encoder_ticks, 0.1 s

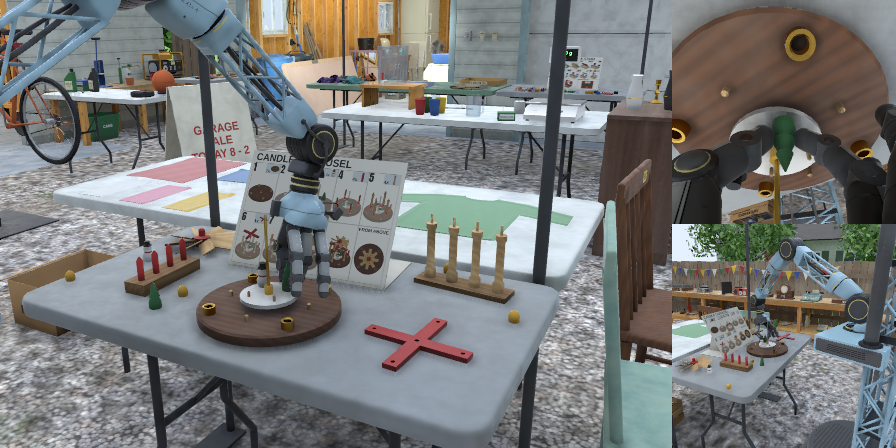R joints -5 52 -9 88 9 56 96, 743 -16 80, -25 1 -97, -24 -97 5, 16, tips 0 -21 175, 30 95 177, 0 19 178, -30 94 177. Torso joints 489. Base. Camera -28 -978 578, 65 69 -30, 72 -69 -1
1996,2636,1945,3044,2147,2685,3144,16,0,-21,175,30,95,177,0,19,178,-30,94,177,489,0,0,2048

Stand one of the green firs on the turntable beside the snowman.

1996,2639,1945,3044,2148,2682,3143,2,0,-11,172,30,95,177,0,6,173,-30,95,176,489,0,0,2048
